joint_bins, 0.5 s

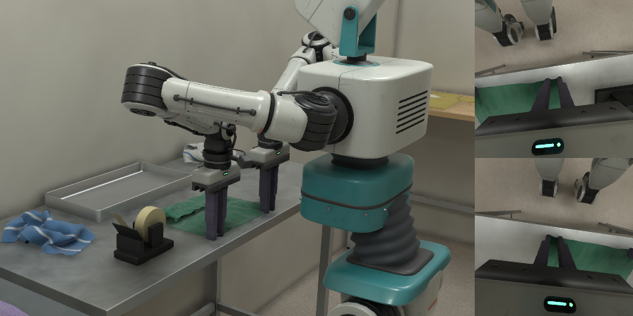R joints 104 21 -117 123 -90 64 -82, 316 -66 833, 0 0 -100, -1 100 0, 19. L joints 106 41 -122 131 -95 66 -92, 319 161 833, 0 0 -100, -1 100 0, 20. Torso joints 335. Base. Camera -536 1354 1446, 53 -80 -28, -82 -57 3

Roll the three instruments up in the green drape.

128 125 129 126 128 128 130 26 127 125 129 128 128 128 131 28 128 128 128 128
